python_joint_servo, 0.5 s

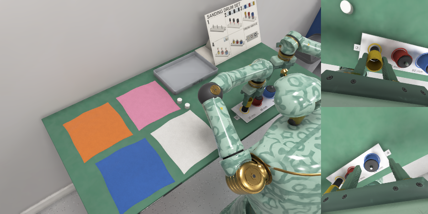R joints 139 75 -94 121 -120 134 -161, 441 -345 115, -1 1 -100, -34 -94 0, 72. L joints 132 -9 -92 88 144 -103 129, 419 -128 79, 0 -1 -100, 0 -100 1, 36. Torso joints 130. Base. Camera 27 675 958, 53 -38 -76, -58 -82 0
right.servo_j([2.428, 1.304, -1.649, 2.119, -2.098, 2.342, -2.803])
right.gripper.move(0.072)
left.servo_j([2.312, -0.161, -1.598, 1.541, 2.519, -1.799, 2.247])
left.gripper.move(0.036)
torso.move(0.130)
base.move(0.000, 0.000, 0.000)

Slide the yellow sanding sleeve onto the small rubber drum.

left.servo_j([2.294, -0.161, -1.608, 1.550, 2.495, -1.784, 2.245])
left.gripper.move(0.032)
